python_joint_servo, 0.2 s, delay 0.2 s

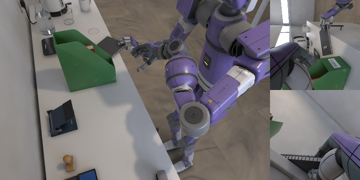R joints 17 12 74 40 130 -96 -133, 315 -494 908, 99 -11 0, 0 1 100, 7, tips 15 35 124, 19 56 125, 4 57 125, -13 56 122. L joints 80 24 -85 138 24 -69 -2, 338 -110 1105, 76 -14 -64, 18 98 0, 76, tips 15 -1 124, 21 -92 125, 4 -93 126, -13 -92 122. Torso joints 523. Camera 609 569 1784, -23 -60 -77, -94 34 1
right.servo_j([0.296, 0.206, 1.298, 0.703, 2.261, -1.680, -2.317])
right.gripper.move(0.007)
right.move_thumb(0.015, 0.035, 0.124)
right.move_index(0.019, 0.056, 0.125)
right.move_middle(0.004, 0.057, 0.125)
right.move_ring(-0.013, 0.056, 0.122)
left.servo_j([1.403, 0.417, -1.491, 2.405, 0.413, -1.199, -0.037])
left.gripper.move(0.076)
left.move_thumb(0.015, -0.001, 0.124)
left.move_index(0.021, -0.092, 0.125)
left.move_middle(0.004, -0.093, 0.126)
left.move_ring(-0.013, -0.092, 0.122)
torso.move(0.523)

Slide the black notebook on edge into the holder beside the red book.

right.servo_j([0.250, 0.136, 1.284, 0.953, 2.218, -1.560, -2.227])
right.gripper.move(0.000)
right.move_thumb(0.019, 0.070, 0.105)
right.move_index(0.020, 0.035, 0.115)
right.move_middle(0.004, 0.046, 0.120)
right.move_ring(-0.012, 0.050, 0.119)
left.servo_j([1.403, 0.418, -1.491, 2.407, 0.413, -1.200, -0.037])
left.move_thumb(0.014, -0.001, 0.124)
left.move_ring(-0.013, -0.093, 0.122)
